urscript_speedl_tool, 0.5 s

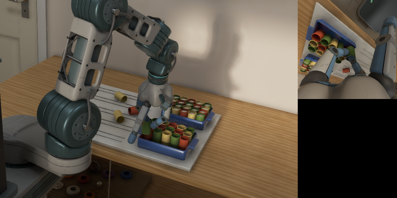R 66 656 1165, -2 99 15, -87 -9 49, 0, tips 0 -7 157, 118 0 143, 0 11 157, -115 0 145. Base. Camera 764, 4 44 90, 100 -9 0

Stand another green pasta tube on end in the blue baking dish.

speedl(in_tool([-0.005, -0.002, 0.030, 0.01, -0.01, 0.00]), a=5)
rq_move(255)
set_thumb([0.000, 0.000, 0.000])
set_index([0.000, 0.000, 0.000])
set_middle([0.000, 0.000, 0.000])
set_ring([0.000, 0.000, 0.000])
set_base([0.000, 0.000, 0.000])
